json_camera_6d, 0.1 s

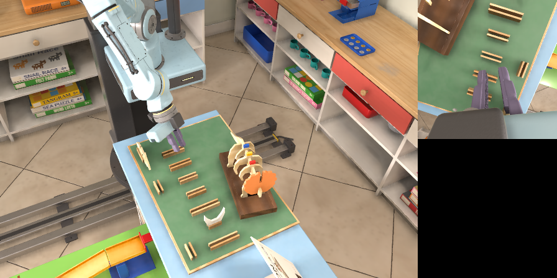R -83 13 1181, 39 83 40, -58 55 -60, 16. Camera 1021, 0 -68 -73
{"arm": {"position": [-0.083, 0.013, 1.181], "rotation": [0.716, -0.002, -0.698, -0.580, 0.554, -0.597], "gripper": 0.016}}

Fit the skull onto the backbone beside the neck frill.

{"arm": {"position": [-0.114, 0.005, 1.201], "rotation": [0.641, 0.044, -0.766, -0.676, 0.505, -0.537], "gripper": 0.016}}
